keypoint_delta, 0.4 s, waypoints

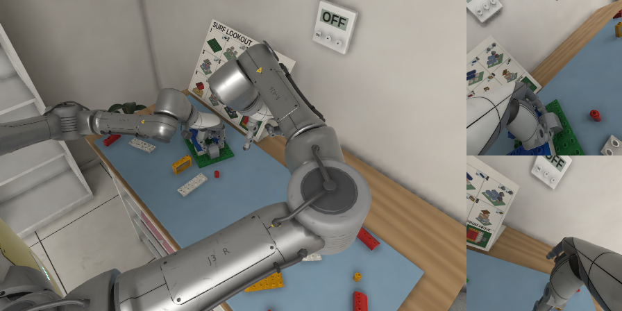R 89 569 603, 0 100 0, 92 0 40, 73, tips 9 -10 133, 16 112 134, 7 47 80, -11 43 71. L -66 729 730, 0 100 3, -88 1 -48, 14, tips 15 -29 134, 19 -70 135, 7 -49 67, -11 -47 60. Base. Camera 1585, 0 73 69, 100 0 0

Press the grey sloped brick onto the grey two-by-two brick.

R501501501504500502496500498t500500500i500500500m500500500r500500500 L502500501494500497502500501t500501500i500499500m500500500r500500500 B500500500
